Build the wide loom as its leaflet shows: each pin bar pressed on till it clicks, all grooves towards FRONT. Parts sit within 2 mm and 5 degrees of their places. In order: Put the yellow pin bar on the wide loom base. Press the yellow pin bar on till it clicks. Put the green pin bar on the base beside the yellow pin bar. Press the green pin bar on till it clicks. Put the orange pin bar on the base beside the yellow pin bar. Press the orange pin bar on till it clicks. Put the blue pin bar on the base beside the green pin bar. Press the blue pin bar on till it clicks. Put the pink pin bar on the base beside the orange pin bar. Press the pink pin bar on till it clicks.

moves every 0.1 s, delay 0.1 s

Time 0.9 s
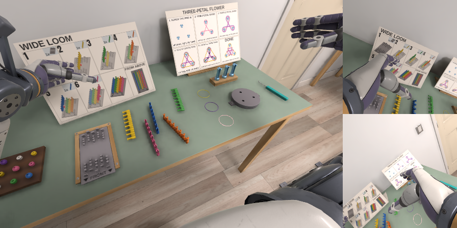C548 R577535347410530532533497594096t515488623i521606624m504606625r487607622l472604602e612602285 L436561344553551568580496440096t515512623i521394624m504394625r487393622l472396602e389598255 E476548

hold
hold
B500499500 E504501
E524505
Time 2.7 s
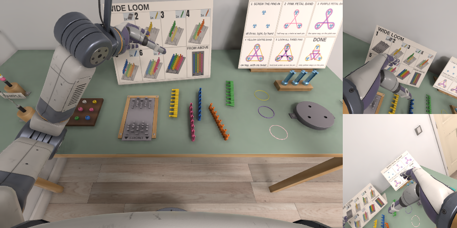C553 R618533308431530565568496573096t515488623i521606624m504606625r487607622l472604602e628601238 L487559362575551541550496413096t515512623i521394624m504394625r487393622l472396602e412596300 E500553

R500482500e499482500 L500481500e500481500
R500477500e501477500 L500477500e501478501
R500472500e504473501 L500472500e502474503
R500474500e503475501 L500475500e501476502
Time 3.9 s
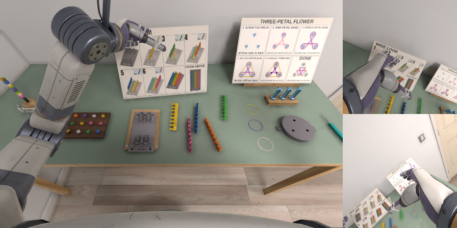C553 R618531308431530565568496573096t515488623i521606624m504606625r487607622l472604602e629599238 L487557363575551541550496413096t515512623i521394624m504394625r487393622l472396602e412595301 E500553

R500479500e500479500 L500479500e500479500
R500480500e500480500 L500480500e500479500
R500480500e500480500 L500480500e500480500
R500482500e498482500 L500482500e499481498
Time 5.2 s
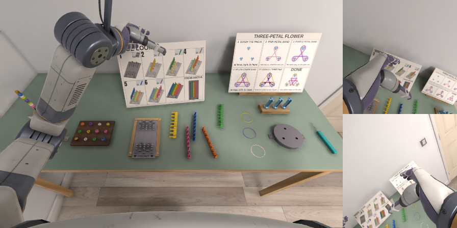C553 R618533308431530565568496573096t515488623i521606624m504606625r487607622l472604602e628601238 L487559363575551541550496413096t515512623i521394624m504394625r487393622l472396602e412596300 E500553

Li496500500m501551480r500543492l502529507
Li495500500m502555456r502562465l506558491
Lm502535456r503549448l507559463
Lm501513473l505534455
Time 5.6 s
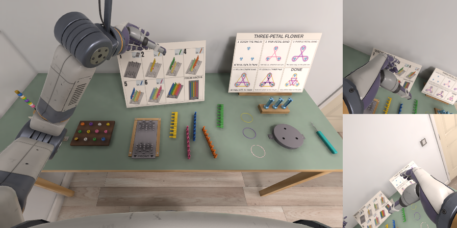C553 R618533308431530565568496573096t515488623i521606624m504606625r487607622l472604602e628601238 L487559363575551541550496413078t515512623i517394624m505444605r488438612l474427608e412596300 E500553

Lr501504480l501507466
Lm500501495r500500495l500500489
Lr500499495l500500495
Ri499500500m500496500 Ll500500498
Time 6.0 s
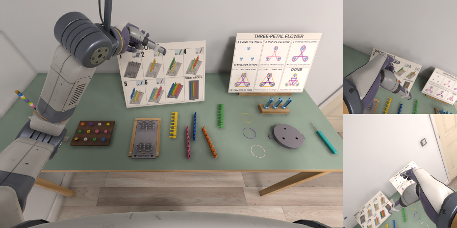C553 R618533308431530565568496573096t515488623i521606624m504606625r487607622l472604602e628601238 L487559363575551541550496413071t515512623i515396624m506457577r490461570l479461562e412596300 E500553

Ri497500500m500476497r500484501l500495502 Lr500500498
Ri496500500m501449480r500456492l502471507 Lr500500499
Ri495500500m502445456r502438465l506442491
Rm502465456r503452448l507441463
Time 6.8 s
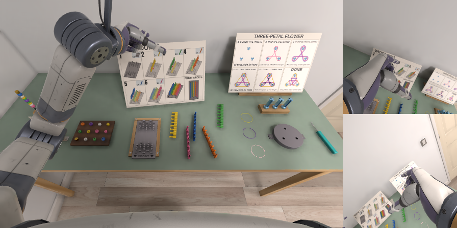C553 R618533308431530565568496573072t515488623i515605624m506544578r490540570l479538565e628601238 L487559363575551541550496413071t515512623i515396624m506457574r490460566l478461560e412596300 E500553

Rr500500498l501500498
Rr500500498
Rr500500498l500500498
Rl500500498
hold
Rr500501499
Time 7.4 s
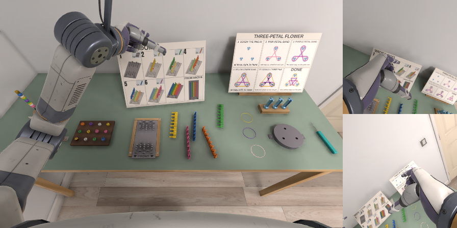C553 R618533308431530565568496573072t515488623i515605624m506544574r490540567l479539560e628601238 L487559363575551541550496413071t515512623i515396624m506457574r490460566l478461560e412596300 E500553

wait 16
R497497502504495498500t500509502i500485502 L490497491497502503500t500491501i500509501
R494494506509490495500t500512502i500483502 L478495480494503506500t500488501i500512501
R490491510513485492500t500512501i500485501 L466493470491505509500t500486501i500511500
R487490514517482489500t500511500i500489500 L459493464489508511500t500487500e464476491
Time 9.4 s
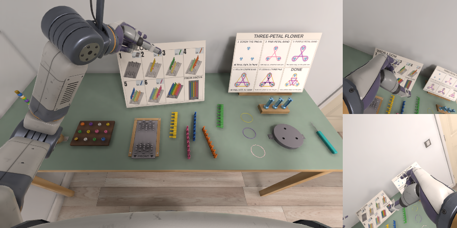C553 R616532309427529562562490578058t515495625i515593626m506544574r490540566l479539560e627601240 L483558358574556537548495412059t515505624i515405627m506457574r490460566l478461560e408594300 E500553

R487496524521481486500t500509500i500489500 L456495460490512514500t500487500i500507499e446464480
R486506534523482485500t500510500i500489500 L455500457491515516500t500487500i500512500e438460468
R485520541520487484500t500510500i500496500 L456506456494518518500t500488500i500513500e448471461
R484532544516493483500t500509500i500497500 L459511458496523520500t500490500i500512500e458484458
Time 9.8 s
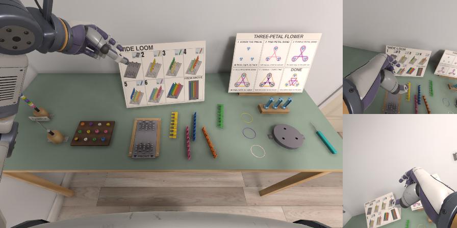C553 R610531318418528549535457583039t515507625i515579626m506544574r490540566l479539560e624605248 L465558341566573518536490407038t515489624i515416625m506457574r490460566l478461560e388581291 E500553

R481541543512496484500t500498500i500497500 L463517463500527521500t500491500i500512500e467492456
R478545539508497484500t500501499i500492499m500500498r500500499l500500499 L468520469503529520500t500492500i500512500
R475547534505498484500t500503500i500499500m501500500r500500501l501500500 L474522479506530519500t500491500i500510500
R473548530503499483500m500500501r500500501l501500500 L480522489509531517500t500492500i500505500
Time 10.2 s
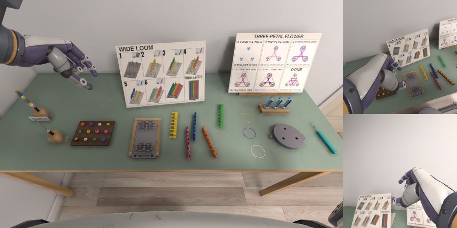C553 R602547336421538548515436576032t515512625i515574626m506543574r490540566l479539559e615613255 L449565324544590497503496400019t515477624i515431626m506457574r490460566l478461560e373577273 E500553

R471550527502498483500t500501500i500501500m500500501 L487525499512531516500t500496500i500503500
R468549524501497483500t500502500i500501500 L492526507514530515500t500500499i500502500
R466550520501496482500 L496529516517528515500t500496499i500507499m500500499r500500499l501500499
R463550516501495481500 L499531524519527515500t500501500i500501500m500499500r500499500l501500500
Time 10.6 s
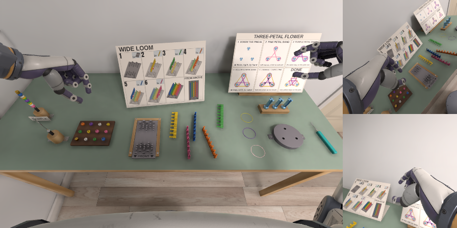C553 R590568348430554547496432573028t515516625i515574625m506543574r490540566l479539559e608618255 L442575323520598498459507409009t515471624i516437626m506457574r490460566l478461560e370580261 E500553

R461548512502495481500 L502535529521525515500t500496500i500504499m500500499r500500499l500500499
R460548510502494481500 L503539533523524515500t500500501i500497500m500500501r500500501l500500501
R458547507502493481500e487509497 L504544533524522516500
R456546504503492480500e487508497 L503547532525520518500
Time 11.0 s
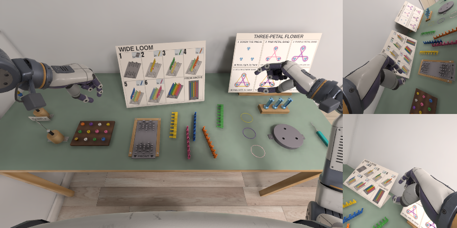C553 R574590353444571544472435570027t515518625i515575626m506543574r490540566l479539559e603622253 L441590335502597523427517434005t515469624i516441625m506456574r490460566l479461559e373588259 E500553

R454544500504490479500e489507496 L503549528526518519500
R451543496504489478500 L503550524526517520500l500500499
R450540493505489478500 L503546519523514518500
R448538490507488478500 L503541516520512516500
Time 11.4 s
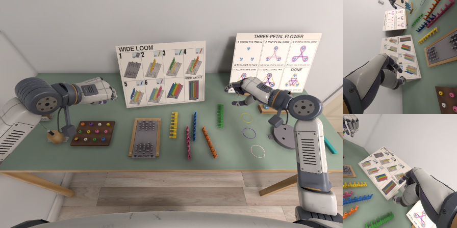C553 R556609353462583541444444561027t515518625i515575626m506543574r490540566l479539559e598625251 L442609349488581557408512463007t515469625i516438625m506456575r490460566l479461560e376597254 E500553

R447534487508487477500e487507500 L501532512516509512500
R445530483510486476500e484507502 L501522508511507509500
R444524480512486475500e483507503 L501511504506504505500
R444518478513485476500e481507504
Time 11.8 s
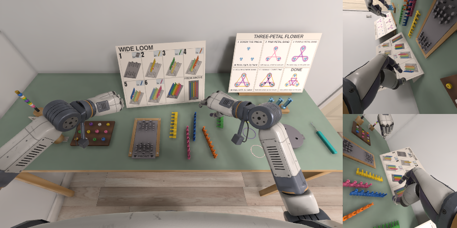C553 R534624348483587547418462542027t515518625i515575626m506543574r490540566l479539559e593628251 L442622355483563576402501478007t515469625i516438625m506456575r490460566l479461559e378601250 E500553

R445513476514485476500 L500500500
R447510476515485477500
R455515479514487481500
R467523484510491486500
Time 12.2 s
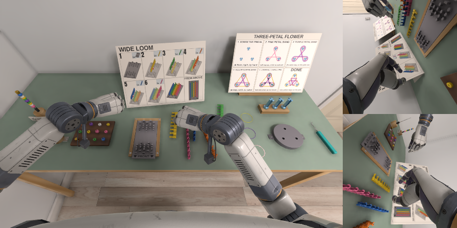C553 R511630338501578563402488517027t515518625i515575626m506543574r490540566l479539559e584631253 L442623355483561577402500479007t515469625i516438625m506456575r490460566l479461559e378601250 E500553

R482531490505495492500
R493533496502498497500
R500531500
R501525500e501501489
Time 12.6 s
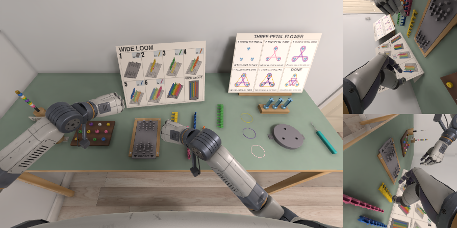C553 R502642334506571570400501508027t515518625i515575626m506543574r490540566l479539559e581632250 L442623355483562577402500479007t515469625i516438625m506456575r490460566l479461559e378601250 E500553

R500515500
hold
R500501500
hold
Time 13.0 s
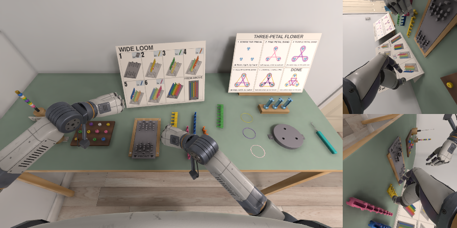C553 R502649334505571571400500507027t515518625i515575626m506543574r490540566l479539559e581633247 L442623355483562577402500479007t515469625i516438625m506456575r490460566l479461559e378601250 E500553

hold
R501506502500499500500
R501511504
R501513506
R501511506
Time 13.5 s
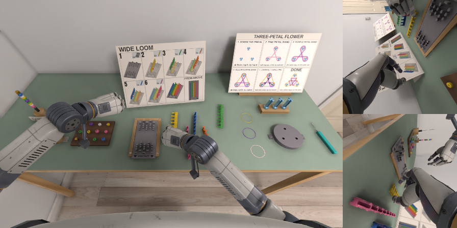C553 R503652335505571571400500507027t515518625i515575626m506543574r490540566l479539559e582632247 L442623355483562577402500479007t515469625i516438625m506456575r490460566l479461559e378601250 E500553

R501511505
R501510504
R500506503
hold
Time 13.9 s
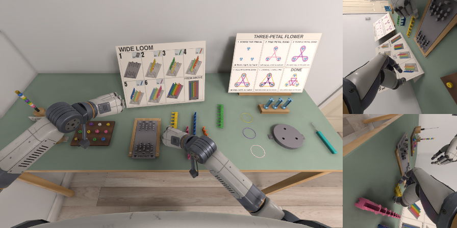C553 R503656337505571571400500507027t514518625i515575626m506543574r490540566l479539559e582632248 L442623355483562577402500479007t515469625i516438625m506456575r490460566l479461559e378601250 E500553

hold
Ri500501500
Rt501506500i500495500
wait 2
Rt501506500i500494500
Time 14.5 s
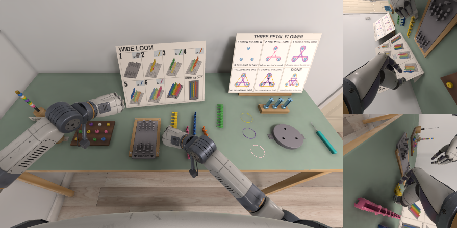C553 R503656338505570571400500506023t514520625i515573626m506543574r490540566l479539559e582632248 L442623355483562577402500479007t515469625i516438625m506456575r490460566l479461559e378601250 E500553

Rt501506500i500494500
Ri500493500
Rt501506500i501493500
R501502500t501506500i501492500
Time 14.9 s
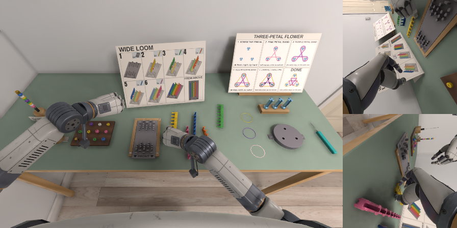C553 R503656338505570571400500506015t514526625i514569626m506543574r490540566l479539559e582632248 L442623355483562577402500479007t515469625i516438625m506456575r490460566l479461559e378601250 E500553

Rt501506499i501491499
Rt501503499i501494499
Rt502510497i502487496m500500499r500500498l500500499
Rt502517494i503480493m500500497r500500497l500500497
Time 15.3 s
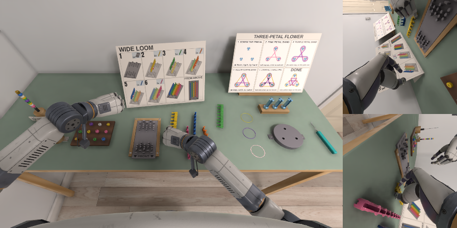C553 R503656338504570571400500506010t514529625i515566627m506543574r490540566l479539559e583632248 L442623355483562577402500479007t515469625i516438625m506456575r490460566l479461559e378601250 E500553

Rt503522492i504476491
Rm500500497r500500497l501500497
Rt502520493m500500497r500500497l501500497
Rm500500497
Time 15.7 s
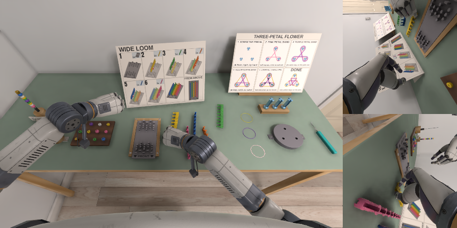C553 R503656338504570571400500506007t515532624i515564626m506543571r490540563l479539557e583632248 L442623355483562577402500479007t515469625i516438625m506456575r490460566l479461559e378601250 E500553

Rm500500497r500500497l500500498
Rm500500497l501499502
Rt501517495i503483495
hold
Rl501499502
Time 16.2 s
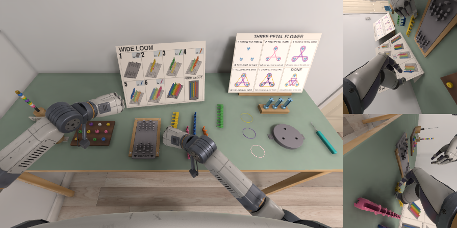C553 R503656338504570571400500506007t515532624i515564626m507544566r490540560l480538556e583632248 L442623355483562577402500479007t515469625i516438625m506456575r490460566l479461559e378601250 E500553

hold
Rt502516495
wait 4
R500492500
R500482500
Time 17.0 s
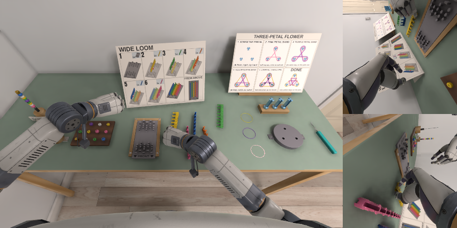C553 R503655338504571571400500506007t515532624i515564626m507544566r490540560l480537557e583632248 L442623355483562577402500479007t515469625i516438625m506456575r490460566l479461559e378601250 E500553

R500476501
R500478500
R500486500
hold
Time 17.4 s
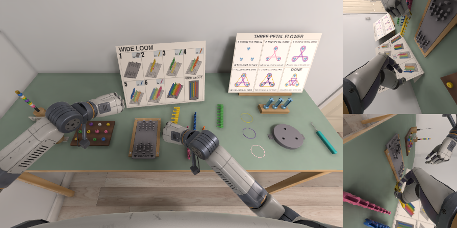C553 R503647337505571571400500507006t516533624i515564626m507544566r490540560l480537557e583632251 L442623355483562577402500479007t515469625i516438625m506456575r490460566l479461559e378601250 E500553

hold
hold
R500486500 L511496495495503496500
R500472499500500502500e498500506 L522490489490505492500e501498512
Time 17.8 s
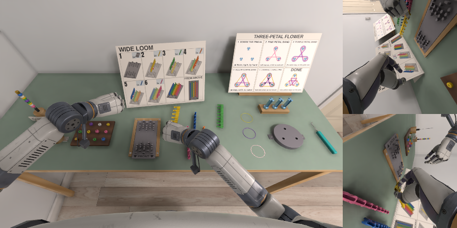C553 R503646338505571570400500507006t516533624i515564626m507544566r490540560l480537557e582632251 L443623355484562577402500479007t515469625i516438625m506456575r490460566l479461559e378601250 E500553

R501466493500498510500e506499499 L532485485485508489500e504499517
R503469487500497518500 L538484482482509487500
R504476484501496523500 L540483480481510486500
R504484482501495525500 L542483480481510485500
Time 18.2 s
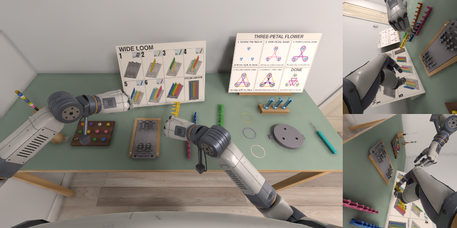C553 R503632334490570571402483504006t516533624i515564626m507544566r490540560l480537557e586631250 L458618348504579562402514489007t515469625i516438625m506456575r490460566l479461559e380601257 E500553

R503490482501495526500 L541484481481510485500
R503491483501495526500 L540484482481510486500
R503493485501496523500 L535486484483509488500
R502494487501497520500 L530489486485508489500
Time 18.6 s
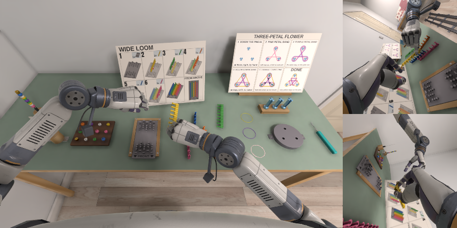C553 R503627326461560569414449496006t516533624i515564626m507544566r490540560l480537557e600625242 L476611339529589537405532497007t515469625i516438625m506456575r490460566l479461559e386603267 E500553

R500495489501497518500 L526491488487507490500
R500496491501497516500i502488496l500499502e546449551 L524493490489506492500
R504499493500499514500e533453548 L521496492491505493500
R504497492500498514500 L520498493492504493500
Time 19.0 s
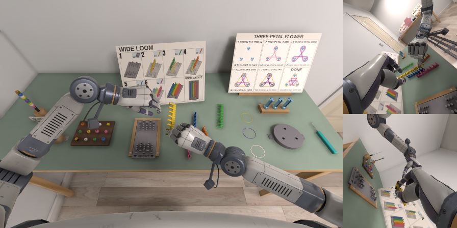C553 R503624322445548568430429493000t516537623i516559625m507544566r490540560l480537558e618610253 L487608334543589518410544499007t515469625i516438625m506456575r490460566l479461559e392606273 E500553

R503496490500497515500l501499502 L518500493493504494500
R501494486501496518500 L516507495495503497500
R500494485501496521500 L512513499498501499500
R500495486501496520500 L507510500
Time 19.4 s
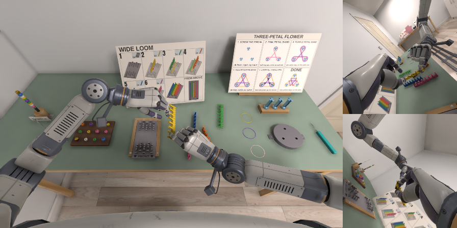C553 R504622317432533566449414491000t515537623i517559625m507544566r490540560l480535560e623601263 L495609331549587508413550499007t515469625i516438625m506456575r490460566l479461559e398610275 E500553

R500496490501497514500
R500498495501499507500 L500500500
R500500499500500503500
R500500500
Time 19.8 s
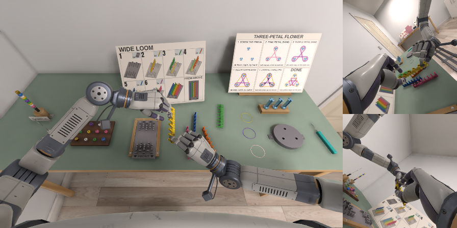C553 R504620313426520564465407488000t515538623i517559625m507544566r490540560l480535560e621603263 L496611331550586508413550499007t515469625i516438625m506456575r490460566l479461559e399611275 E500553

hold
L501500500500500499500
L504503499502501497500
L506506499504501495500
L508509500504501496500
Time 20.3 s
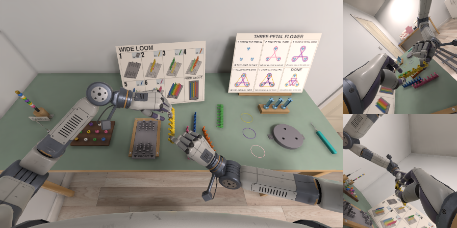C553 R504620313425520564466407489000t515538623i517559625m507544566r490540560l480535560e621603263 L496611331551585508414551500007t515469625i516438625m506456575r490460566l479461559e400612274 E500553

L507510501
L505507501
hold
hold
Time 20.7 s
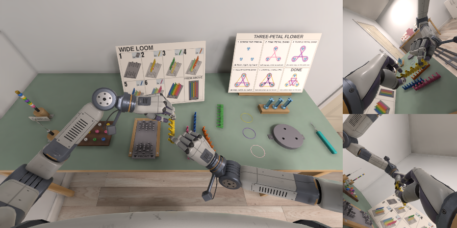C553 R504620313425520564466407489000t515538623i517559625m507544566r490540560l480535560e621603263 L499615331554583511416554503007t515469625i516438625m506456575r490460566l479461559e402614273 E500553

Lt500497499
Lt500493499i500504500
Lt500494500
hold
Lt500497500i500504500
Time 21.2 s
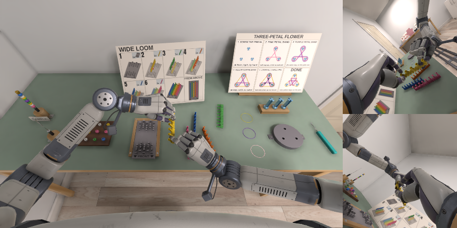C553 R504620313425520564465407489000t515538623i517559625m507544566r490540560l480535560e621603263 L499615331554583511416554503000t515464624i516441625m506456575r490460566l479461559e402614273 E500553

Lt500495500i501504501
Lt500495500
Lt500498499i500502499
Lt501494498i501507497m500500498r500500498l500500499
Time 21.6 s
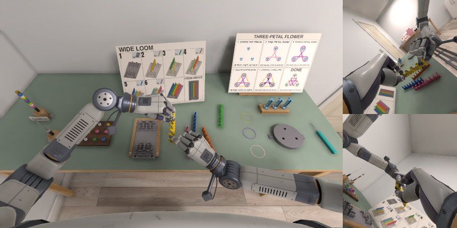C553 R504620313425520564465407489000t516538623i517559625m507544566r490540560l480535560e621603263 L499615331554583511416554503000t515462625i516443627m506456575r490460566l479461559e402614273 E500553

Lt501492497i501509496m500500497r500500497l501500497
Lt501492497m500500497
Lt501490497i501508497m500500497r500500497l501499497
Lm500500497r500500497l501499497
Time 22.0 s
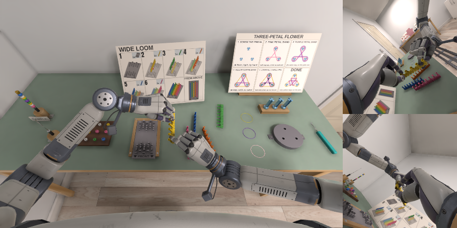C553 R504620313425520564466407489000t516537623i517559625m507544566r490540560l480535560e621603263 L499615331554583511416554503000t515461624i516444625m506456572r490460564l479461557e402614273 E500553

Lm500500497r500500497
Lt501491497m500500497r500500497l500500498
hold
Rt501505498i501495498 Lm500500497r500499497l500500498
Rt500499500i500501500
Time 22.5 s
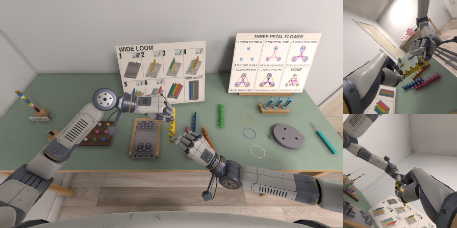C553 R504620313425520564466407489000t516537623i517559625m507544566r490540560l480535560e621603263 L499615331554583511416554503000t515461624i516444625m506456568r491460560l479460554e402614273 E500553

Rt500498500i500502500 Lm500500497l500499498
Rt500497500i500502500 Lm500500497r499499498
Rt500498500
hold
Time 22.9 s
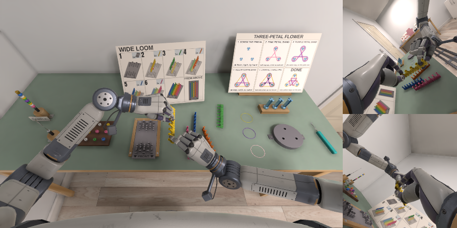C553 R504620313425520564466407489002t516535623i517561625m507544566r490540560l480535560e621603263 L499615331554583511416554503000t515461624i516444625m506456565r490459557l479459551e402614273 E500553

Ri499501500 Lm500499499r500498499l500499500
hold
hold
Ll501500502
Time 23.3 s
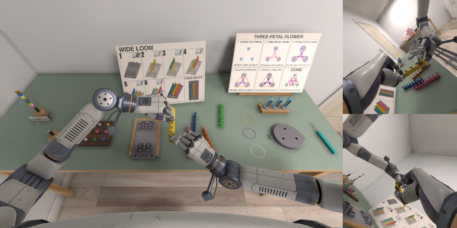C553 R504620313425520564466407489003t516534623i516562625m507544566r490540560l480535560e621603263 L499615331554583511416554503000t515461624i516444625m506455563r490457556l478459551e402614273 E500553

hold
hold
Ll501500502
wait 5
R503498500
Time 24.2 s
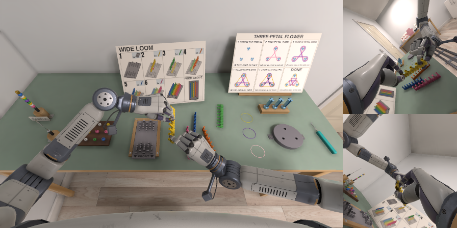C553 R504620313425520564465407489004t516534623i516562625m507544566r490540560l480535560e621603263 L499615331554583511416554503000t515461624i516444625m506455563r490457556l479459554e402614273 E500553

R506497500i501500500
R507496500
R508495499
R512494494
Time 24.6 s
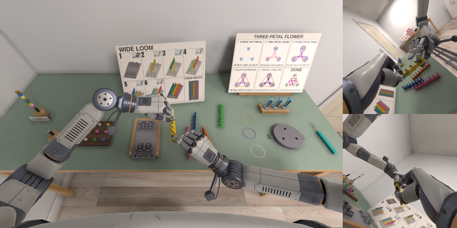C553 R506619313425520564465407489003t516534623i517562625m507544566r490540560l480535560e622601263 L499615331554583511416554503000t516460624i516444625m506455563r490457556l479459554e402614273 E500553

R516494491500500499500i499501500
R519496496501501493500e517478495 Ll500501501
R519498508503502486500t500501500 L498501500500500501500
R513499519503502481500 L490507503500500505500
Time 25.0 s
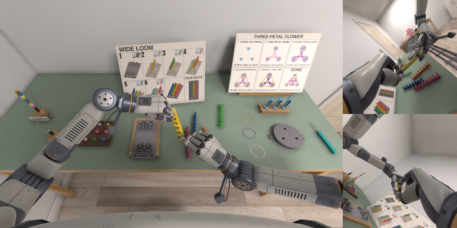C553 R513617312427525564459410488004t516534623i517562625m507544566r490540560l480535560e628595261 L499614331554583511416554503000t516456623i516445625m506455563r490457556l479459554e402614273 E500553

R507501527503503479500 L482514505499500510500l500501501
R504502531503503478500 L473521507499499515500
R503503531503503477500 L468525508499498519500
R504503531503503477500t500499500m500500501r500500501l500501500 L465528509499498521500t499498499
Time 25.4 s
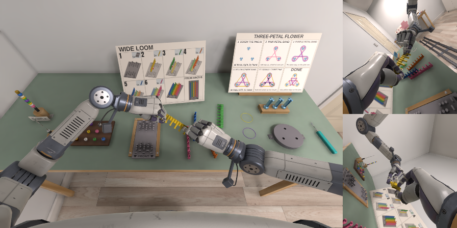C553 R516618323440542568433427486003t516535623i516562625m507544566r490540560l480535560e631588262 L490621333539591510408540501000t517454622i517450623m506455563r490457556l478460555e398611274 E500553

R503503531503503478500t499497501i499501500m500500502r500500502 L465528509499499520500t500498499
R503503531503502478500t499496501l500501500 L468528508499499519500
R503504530503502478500m500500502r500500502l500501500 L472526508499499516500
R505505530503503478500t500497501m500500502r500500502l500502500 L482524505499499511500
